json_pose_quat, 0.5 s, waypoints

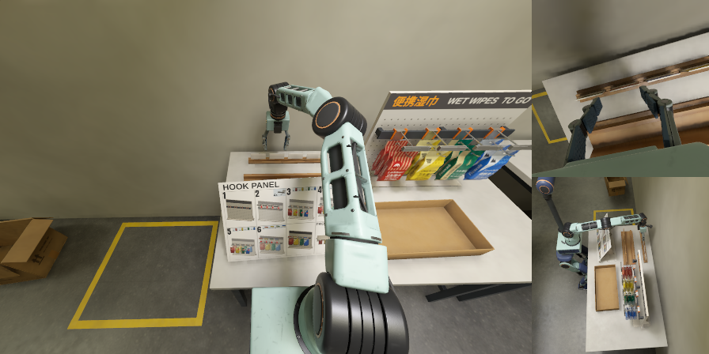R 730 74 113, 12 1 -99, 0 -100 -1, 84. Base. Camera -2 134 715, 66 -1 -75, -2 -100 0
{"arm": {"position": [0.730, 0.074, 0.113], "rotation": [0.006, -0.998, 0.001, -0.059], "gripper": 0.084}, "base": [0.000, 0.000, 0.000]}

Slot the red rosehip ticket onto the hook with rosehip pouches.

{"arm": {"position": [0.741, 0.062, 0.053], "rotation": [0.006, -0.998, 0.005, -0.059]}}
